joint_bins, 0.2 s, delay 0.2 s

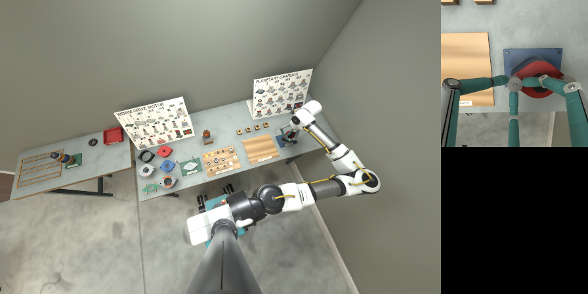R joints 95 104 -92 120 89 -90 139, 346 -590 101, 0 0 -100, -56 -83 0, 22, tips 0 -17 198, 12 14 199, -15 7 200. Torso joints 309. Base. Camera 84 -29 1009, 34 -11 -93, -33 -94 -1

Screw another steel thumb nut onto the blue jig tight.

127 128 129 128 128 128 49 33 128 128 128 128 128 128 128 128 128 128 128 128 128
